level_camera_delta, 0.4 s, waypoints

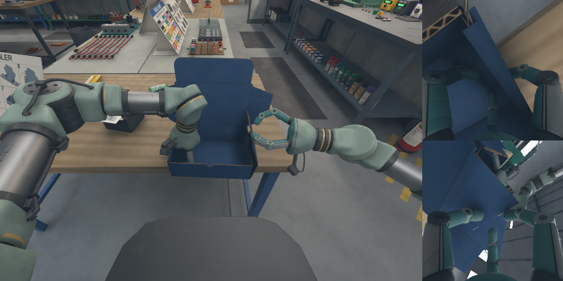R 121 336 359, -94 11 32, -20 -95 -26, 38, tips 0 -26 135, 23 16 136, -23 13 136. L -102 486 388, -19 98 4, -98 -19 6, 48, tips 0 32 135, 27 -17 132, -27 -16 133. Base. Head 0 46. Camera 492, 0 72 69, 100 0 0

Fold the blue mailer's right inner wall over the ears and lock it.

R510550516472500497491t500500497i501498497m500500496 L499508500501500501511t500498499i512488509m500500500 B500500500 E499500
